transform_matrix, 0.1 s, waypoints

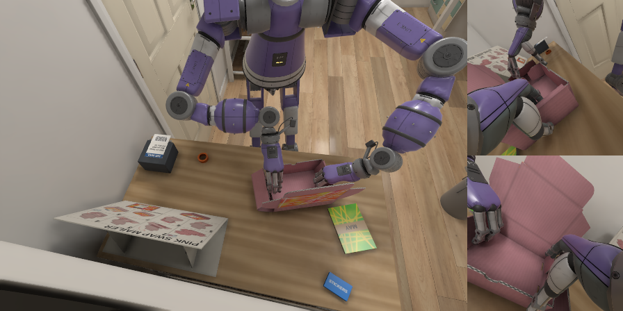R 438 -46 68, 15 1 -99, 99 2 15, 96, tips 15 -11 123, 21 102 125, 4 106 125, -12 107 121. L 451 135 26, -1 -13 -99, 4 99 -14, 24, tips 15 -31 123, 21 -70 125, 4 -68 125, -13 -66 121. Base. Camera 813 -128 828, -53 -8 -84, 1 99 -10
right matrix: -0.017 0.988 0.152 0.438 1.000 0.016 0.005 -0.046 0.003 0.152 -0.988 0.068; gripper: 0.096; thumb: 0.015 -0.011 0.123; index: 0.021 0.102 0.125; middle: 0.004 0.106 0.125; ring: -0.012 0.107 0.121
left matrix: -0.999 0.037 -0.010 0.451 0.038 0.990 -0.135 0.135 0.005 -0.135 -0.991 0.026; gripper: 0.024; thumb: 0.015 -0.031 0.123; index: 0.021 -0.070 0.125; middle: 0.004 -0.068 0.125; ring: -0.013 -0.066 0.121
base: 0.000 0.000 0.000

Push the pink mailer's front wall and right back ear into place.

right matrix: -0.017 0.988 0.151 0.437 1.000 0.016 0.006 -0.046 0.003 0.151 -0.988 0.068; thumb: 0.015 -0.012 0.123; index: 0.021 0.106 0.124; ring: -0.012 0.107 0.122
left matrix: -0.999 0.032 -0.005 0.451 0.032 0.991 -0.133 0.135 0.000 -0.133 -0.991 0.027; gripper: 0.009; thumb: 0.015 -0.032 0.123; index: 0.021 -0.069 0.125; ring: -0.013 -0.065 0.121
base: 0.000 0.000 -0.001
